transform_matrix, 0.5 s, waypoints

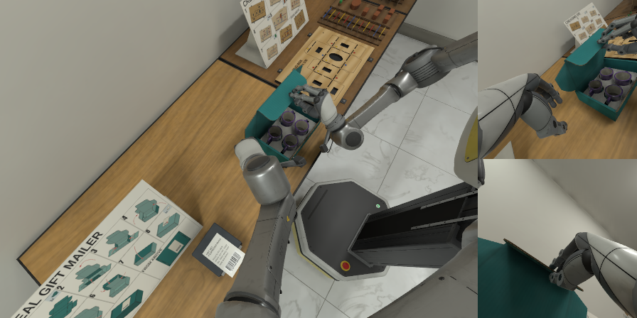R 512 -19 948, 99 -1 -16, 16 0 99, 4, tips 16 37 134, 25 58 137, 5 58 136, -11 46 60. L 478 242 933, -3 -16 -99, -91 41 -4, 39, tips 14 -22 134, 26 -77 135, 6 -78 136, -11 -43 71. Base. Camera 332 471 1548, 28 -30 -91, -79 -62 -4
right matrix: 0.007 0.164 0.986 0.512 1.000 0.001 -0.007 -0.019 -0.003 0.986 -0.164 0.948; gripper: 0.004; thumb: 0.016 0.037 0.134; index: 0.025 0.058 0.137; middle: 0.005 0.058 0.136; ring: -0.011 0.046 0.060
left matrix: -0.412 -0.911 -0.032 0.478 -0.897 0.411 -0.164 0.242 0.163 -0.039 -0.986 0.933; gripper: 0.039; thumb: 0.014 -0.022 0.134; index: 0.026 -0.077 0.135; middle: 0.006 -0.078 0.136; ring: -0.011 -0.043 0.071
base: 0.000 0.000 0.000

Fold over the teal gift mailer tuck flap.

right matrix: 0.003 0.317 0.948 0.514 1.000 -0.004 -0.002 -0.019 0.003 0.948 -0.317 0.917; gripper: 0.047; thumb: 0.014 0.023 0.134; index: 0.025 0.088 0.132; middle: 0.008 0.085 0.134; ring: -0.011 0.044 0.071
left matrix: -0.332 -0.943 -0.041 0.495 -0.893 0.328 -0.309 0.237 0.305 -0.066 -0.950 0.936; gripper: 0.033; thumb: 0.014 -0.024 0.135; ring: -0.011 -0.043 0.070
base: 0.000 -0.001 0.001
